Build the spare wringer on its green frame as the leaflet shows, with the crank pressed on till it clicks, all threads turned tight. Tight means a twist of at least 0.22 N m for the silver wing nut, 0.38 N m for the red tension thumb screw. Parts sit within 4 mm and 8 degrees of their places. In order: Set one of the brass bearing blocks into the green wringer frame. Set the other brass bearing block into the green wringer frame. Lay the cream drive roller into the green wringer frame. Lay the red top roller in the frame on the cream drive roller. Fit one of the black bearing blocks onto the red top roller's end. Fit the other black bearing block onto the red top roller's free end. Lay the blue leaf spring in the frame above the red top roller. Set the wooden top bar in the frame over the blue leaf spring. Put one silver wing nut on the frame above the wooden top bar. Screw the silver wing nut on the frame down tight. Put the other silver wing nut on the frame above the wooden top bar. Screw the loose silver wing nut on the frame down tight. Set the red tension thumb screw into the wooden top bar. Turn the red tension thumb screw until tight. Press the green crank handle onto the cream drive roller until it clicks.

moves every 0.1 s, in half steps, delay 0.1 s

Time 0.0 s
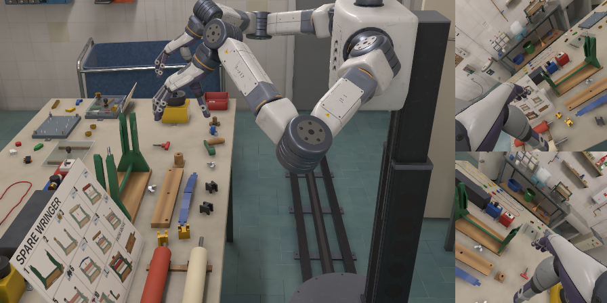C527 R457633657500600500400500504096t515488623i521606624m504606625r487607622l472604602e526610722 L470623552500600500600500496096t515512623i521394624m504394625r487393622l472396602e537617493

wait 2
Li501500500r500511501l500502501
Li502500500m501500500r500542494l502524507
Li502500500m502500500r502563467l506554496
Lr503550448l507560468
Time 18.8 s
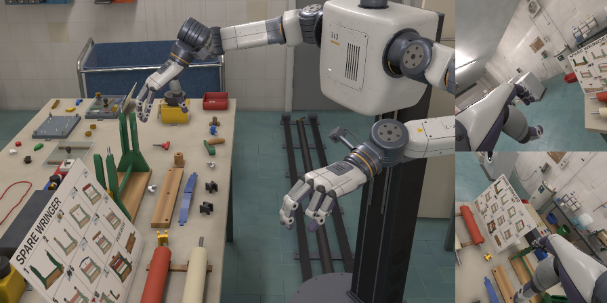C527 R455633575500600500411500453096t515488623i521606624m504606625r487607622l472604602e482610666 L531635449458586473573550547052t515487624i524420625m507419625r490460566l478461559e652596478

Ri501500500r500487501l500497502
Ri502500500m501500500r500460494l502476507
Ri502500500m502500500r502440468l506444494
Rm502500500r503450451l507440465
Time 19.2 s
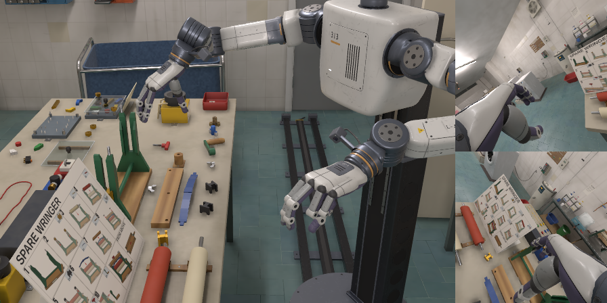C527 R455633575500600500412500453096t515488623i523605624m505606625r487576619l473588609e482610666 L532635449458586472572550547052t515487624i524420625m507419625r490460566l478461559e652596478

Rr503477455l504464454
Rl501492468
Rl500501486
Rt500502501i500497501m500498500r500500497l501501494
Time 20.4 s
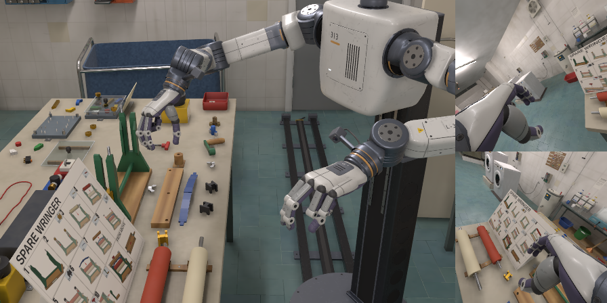C527 R455646559510596474413496451055t515511625i524580626m506582625r490540566l479539559e485622664 L531635449458586472572550547052t515487624i524420625m507419625r490460566l478461559e652596478

R495590466466510487500t500503500i500497500m500496500r500500499l500500501
R494594477468514488500t500503500l500500501
R497602489471518487500t500514498i500492499m500493499r500500499l500500499
R500608500472518488500t500499500i500501500m500499500r500500501l500499500e551576511
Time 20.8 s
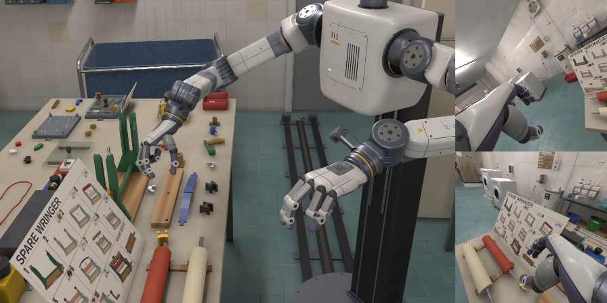C527 R454666550517585449409494459043t515518624i524576625m506577625r490540566l479539560e491635664 L531635449458586472572550547052t515487624i524420625m507419625r490460566l478461559e652596478

R502610513479520489500i500502500l500499500
R507610522483520489500l500500501
R509600527487520491500
R512594529490518493500
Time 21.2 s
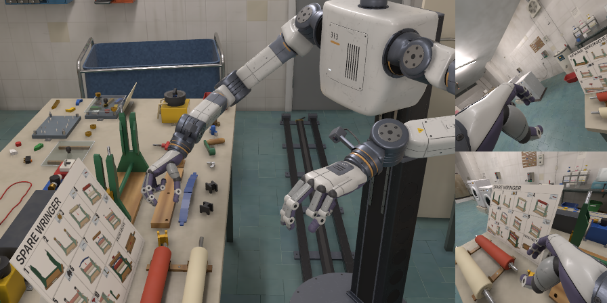C527 R455688553516575436404497473043t515518624i524576625m506576625r490540566l479539560e501649667 L531635449458586472572550547052t515487624i524420625m507419625r490460566l478461559e652596478

R510574523492516494500
R507554517494512495500
R502530510
R501512503
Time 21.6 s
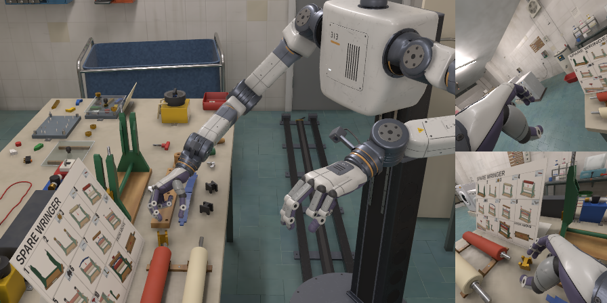C527 R456702557512571430402500483044t515517624i524576625m506576625r490540566l479539560e511658669 L532635449458586472572550547052t515487624i524420625m507419625r490460566l478461559e652596478

hold
hold
hold
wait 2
R493508487
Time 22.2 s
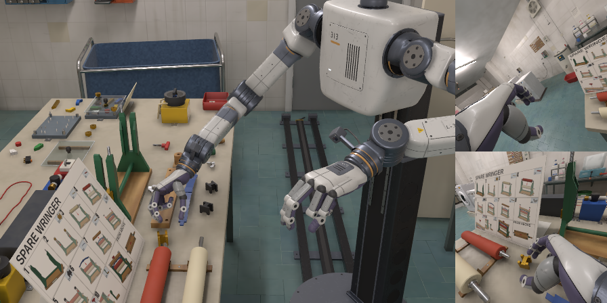C527 R456703557512571430401500483044t515517624i524576625m506576625r490540566l479539560e511658668 L531635449458586472572550547052t515487624i524420625m507419625r490460566l478461559e652596478

R483516476
R479522467
R479528467500498500500
R483530473
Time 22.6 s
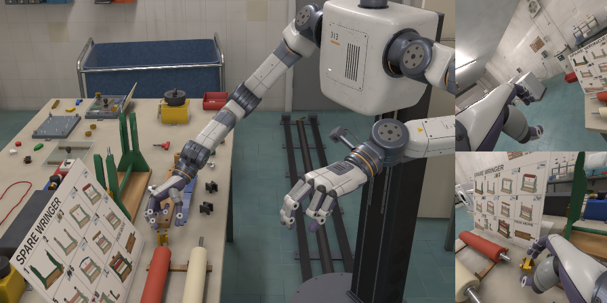C527 R453706552512571430402500483044t515517624i524576625m506576625r490540566l479539560e510658663 L531635449458586472572550547052t515487624i524420625m507419625r490460566l478461559e652596478

R489530483
R496528491
R497524496
R499514497
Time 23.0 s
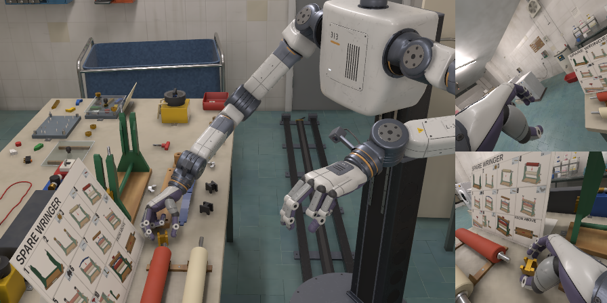C527 R451712549513571430402500482044t515517624i524576625m506576625r490540566l479539560e509658656 L531635449458586472572550547052t515487624i524420625m507419625r490460566l478461559e652596478

hold
hold
hold
Rt500512500i500489500m500488500
hold
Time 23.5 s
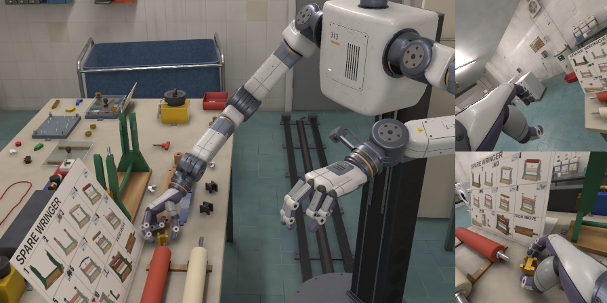C527 R451714548513571430402500482043t515518624i524576625m506575625r490540566l479539560e510658655 L531635449458586472572550547052t515487624i524420625m507419625r490460566l478461559e652596478

Rt500512500i500488500m500488500
Rt500502499i500499499m500499499r500500499l500500499
R500502500t500509497i499498499m500497498r500500498l500500498
Rt501517495i499495498m500494497r500500497l501500497
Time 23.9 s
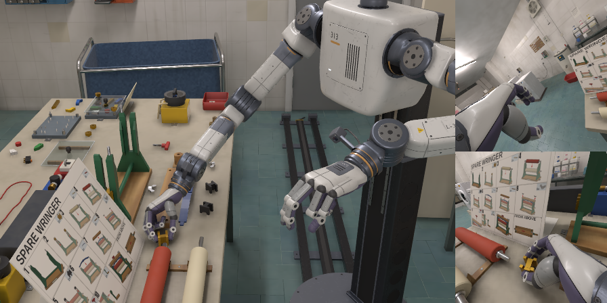C527 R451714548513571430402500482025t515526625i524566625m506566625r490540566l478539559e510658655 L531635449458586472572550547052t515487624i524420625m507419625r490460566l478461559e652596478

Rt501518495i499493498m500492497r500500497
Rt501518495i499491498m500491497r500500497l501501497
Rm499490497r500500497
Ri499491498r500500497l500500498
Rr500500497l500500498
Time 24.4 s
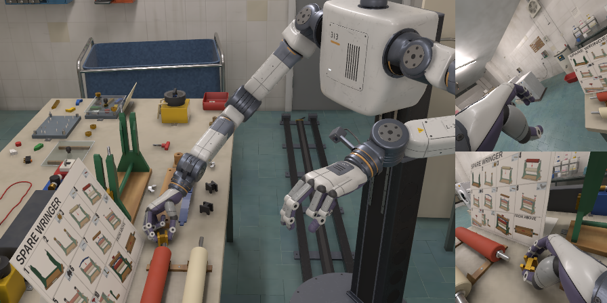C527 R451714548513571430402500482022t515528624i524566625m506566625r490540562l479540556e510658655 L532635449458586472572550547052t515487624i524420625m507419625r490460566l478461559e652596478

R499496502
R499476502t502518494r500501497l500501498
R497452501501502498500
R490430506503508495500
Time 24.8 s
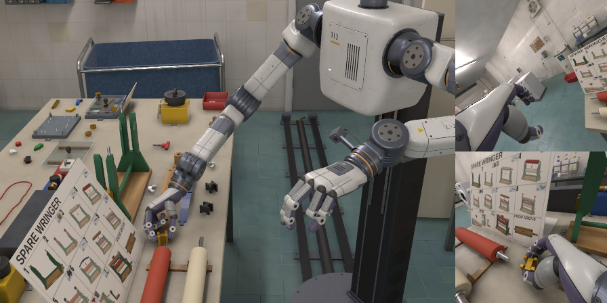C527 R451713548513571431402500482022t515528624i524566625m506566625r491540559l479540554e509658656 L531635449458586472572550547052t515487624i524420625m507419625r490460566l478461559e652596478

R482420513506516489500r499501499l500501499
R472418524510524485500
R467426528512530481500
R464436538512534481500r500501499l500501499
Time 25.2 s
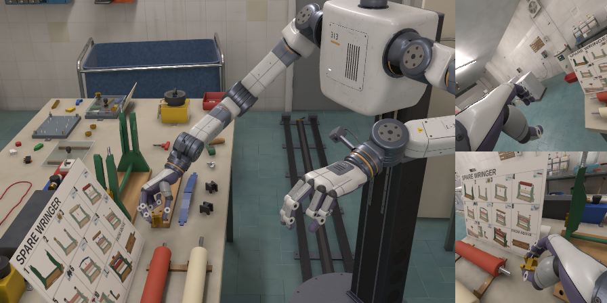C527 R447697551510573432401508493022t515528624i524566625m506566625r490541557l478541552e506655659 L531635449458586472572550547052t515487624i524420625m507419625r490460566l478461559e652596478

R464440547512536486500
R467448559512536490500
R469456565511536492500
R469460567510538494500e483478520
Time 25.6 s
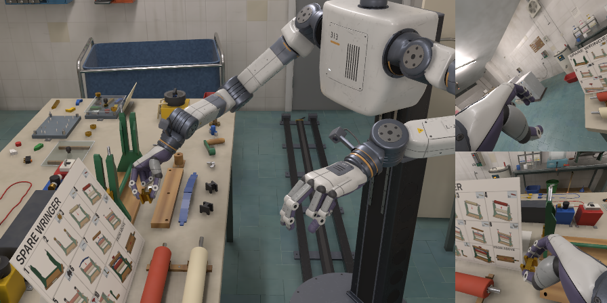C527 R440685561502578437403517519022t515528624i524566625m506566625r490542556l478542551e503651660 L531635449458586472572550547052t515487624i524420625m507419625r490460566l478461559e652596478

R471460568508538497500e474464529
R473462574507540499500e464448538
R474462576507540499500e462438543
R476462580506538501500e464434542
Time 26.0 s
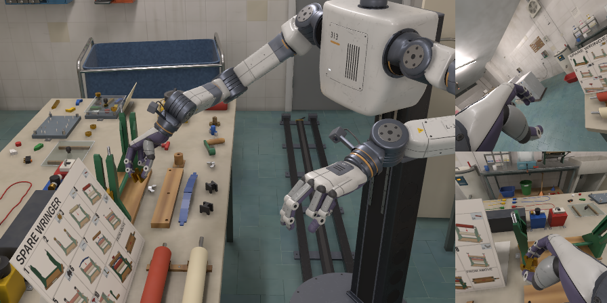C527 R433677576487581443413518546022t515528624i524566625m506566625r490542556l478542551e497644666 L531635449458586472572550547052t515487624i524420625m507419625r490460566l478461559e652596478

R480462582507538504500e476444542
R482464583506540505500e483452536
R484464582504540505500e487456534
R486464583503538506500e489454535
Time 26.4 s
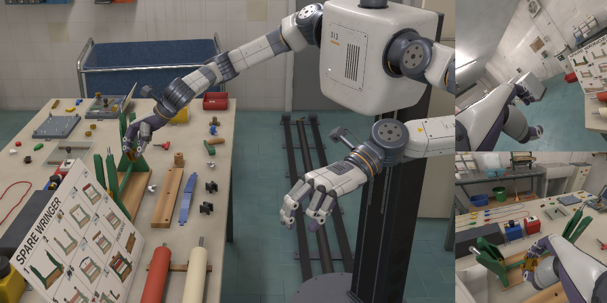C527 R428670591472583452427514566022t515528624i524566625m506566625r490542556l478542551e492632675 L531635449458586472572550547052t515487624i524420625m507419625r490460566l478461559e652596478

R488462584505538507500e489450535
R491462586504538509500e489444535
R497462584504538509500e490438536
R502462587503538511500e493436535
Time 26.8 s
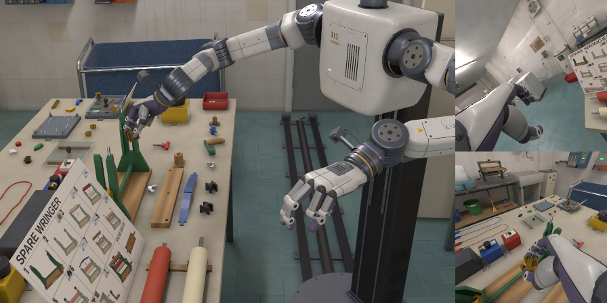C527 R425661611454582466450508586022t515528624i524566625m506566625r490542556l478542551e490622682 L531636449458586472572550547052t515487624i524420625m507419625r490460566l478461559e652596478

R505462586502538513500e498440535
R507462587502538513500e499440531
R508460585502538513500e501440528
R506462584502538513500e504444527
